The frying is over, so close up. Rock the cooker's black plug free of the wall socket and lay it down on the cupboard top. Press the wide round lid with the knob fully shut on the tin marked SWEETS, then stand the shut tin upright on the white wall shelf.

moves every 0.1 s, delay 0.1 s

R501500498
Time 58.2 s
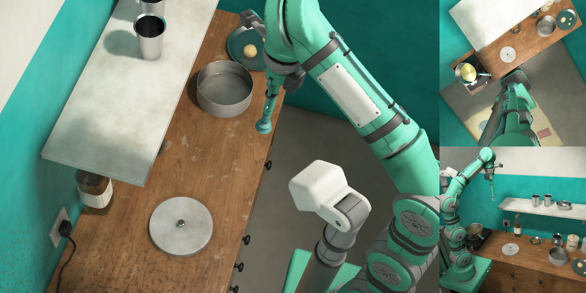C559 R537765423496600499565503576040e604740369

R498506498501498500500
R494515497503495501500
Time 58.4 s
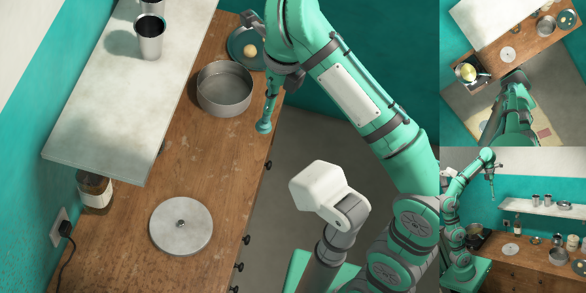C559 R537765423496600500564503577040e604740369

R489523496505493503500
R486529496506491504500
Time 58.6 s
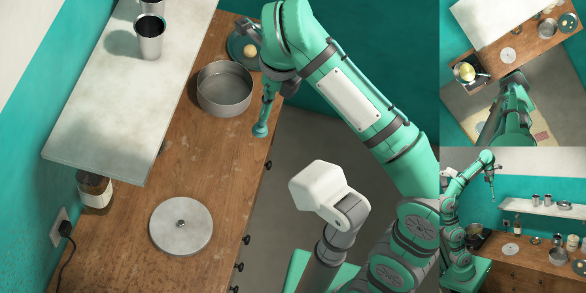C559 R535770423495600502561501580040e605739368

R483534496507489504500
R480538496508488504500
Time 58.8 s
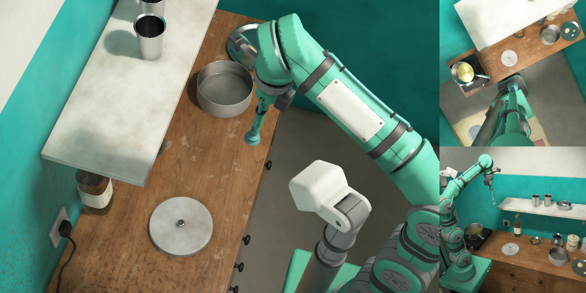C559 R532777423492600506554499584040e609739365

R479541495509487505500
R479543496509486506500
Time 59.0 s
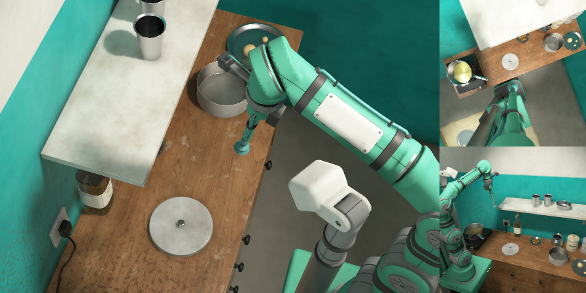C559 R527786422489599511546495588040e613740363

R479544496509485506500
R478545496509485506500
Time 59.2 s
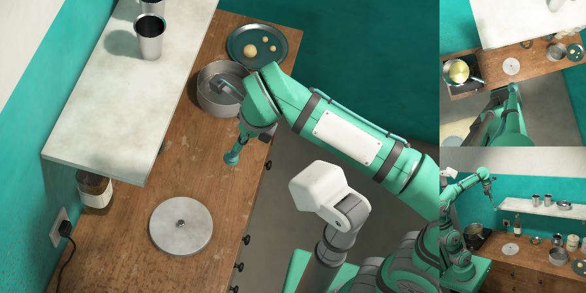C559 R522796421484597516537491593040e617740361

R477545496510485506500
R477544496510485506500
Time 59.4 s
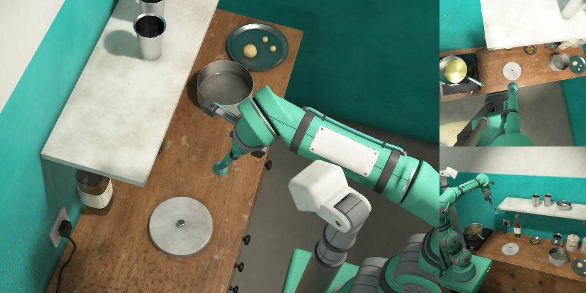C559 R517806420478595520526486595040e620741360

R477544496510485506500
R477544496510485506500
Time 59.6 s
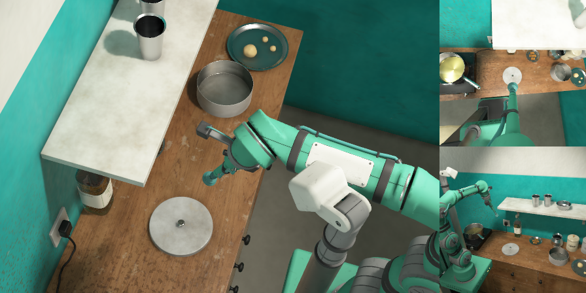C559 R512816420472593524516480597040e622741360

R476543496509485507500
R474543497509485507500
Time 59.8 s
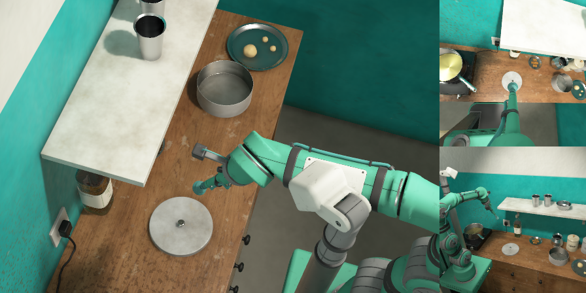C559 R506826419465590527506473596040e622742360

R473542497510486508500
R472541497510486509500
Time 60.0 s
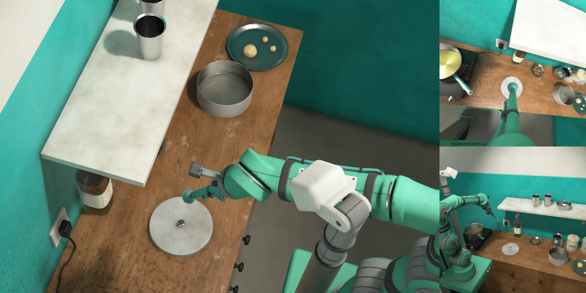C559 R500835418458586529497467594040e620742361

R473538498510487509500
R475532499508489508500
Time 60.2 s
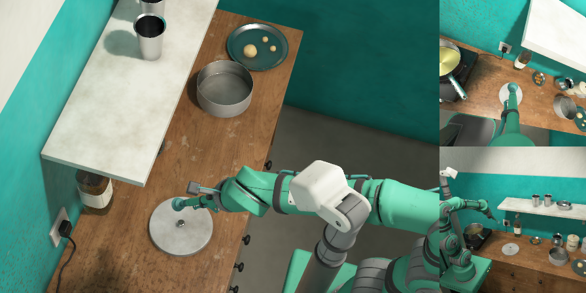C559 R494844418450581530490460591040e617742363

R478527498507490507500
R481523498506492507500
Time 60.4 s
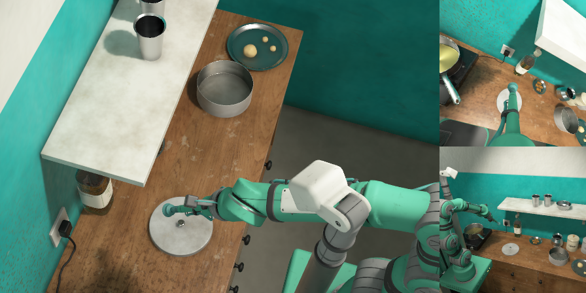C559 R489851418443577530486455588040e612743364

R486517497505494506500
R490510497503495505500
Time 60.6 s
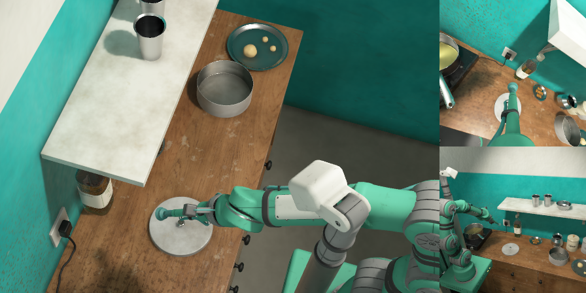C559 R485856418439573530483451585040e608745366

R491508498502496504500
R491510499503497503500
